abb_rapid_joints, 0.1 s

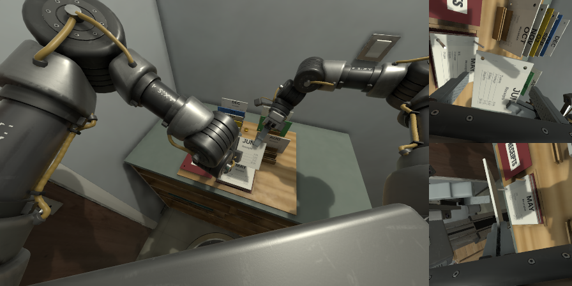R joints 101 50 -108 103 -60 50 99, 429 -233 191, -43 61 -67, 61 -35 -71, 3. L joints 112 -16 -110 121 -60 -40 -78, 417 -142 184, 53 -47 -70, 61 -36 71, 110. Torso joints 801. Base. Camera 125 -14 611, 62 -11 -78, -18 -98 0
T_ROB_R: MoveAbsJ [100.9,50.4,-108.4,103.0,-59.6,49.6,99.0], vmax, fine, tool0;
T_ROB_R: g_MoveTo 3.0;
T_ROB_L: MoveAbsJ [112.3,-16.1,-110.3,120.9,-59.6,-40.0,-77.9], vmax, fine, tool0;
T_ROB_L: g_MoveTo 110.0;
Set_torso [801.1];
Set_base [0.0,0.0,0.0];

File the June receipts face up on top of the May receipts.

T_ROB_R: MoveAbsJ [100.9,50.4,-108.5,102.9,-59.6,49.7,98.9], vmax, fine, tool0;
T_ROB_R: g_MoveTo 0.0;
T_ROB_L: MoveAbsJ [110.2,-16.0,-111.5,118.2,-58.0,-40.5,-80.8], vmax, fine, tool0;
